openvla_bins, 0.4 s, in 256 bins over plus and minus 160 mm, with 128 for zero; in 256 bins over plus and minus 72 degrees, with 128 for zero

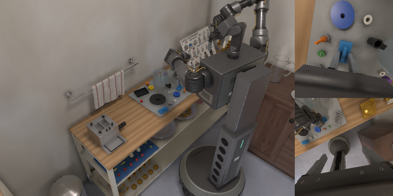R 500 -377 1778, 4 75 66, 85 -37 37, 110. L 282 -115 2084, 4 75 66, -81 -37 46, 26. Base. Camera 2094, -4 -75 -66

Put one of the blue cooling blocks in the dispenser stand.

128 128 128 128 128 128 255 128 130 130 128 128 128 59 128 128 128
